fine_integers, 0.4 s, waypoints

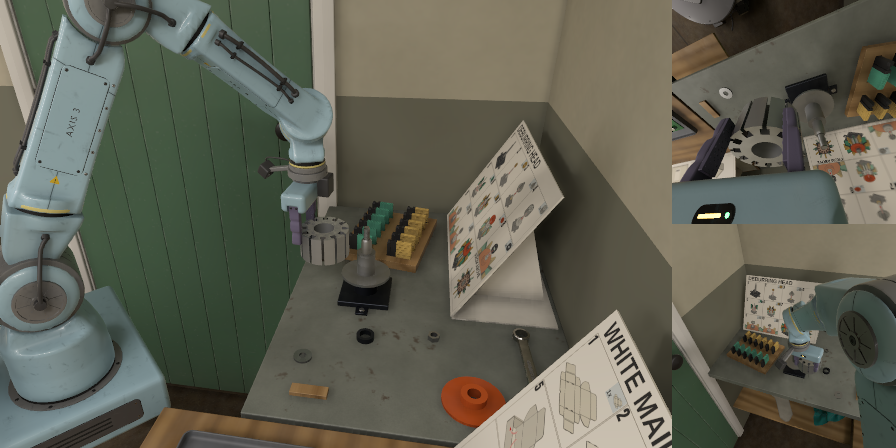R 499 -62 177, 0 0 -100, 81 59 0, 58. Camera 63 -749 606, 52 71 -47, 81 -59 -1
49887,-6234,17714,14172,28029,64,5822

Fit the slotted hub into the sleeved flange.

58429,-6507,22386,15549,27215,-1,4899
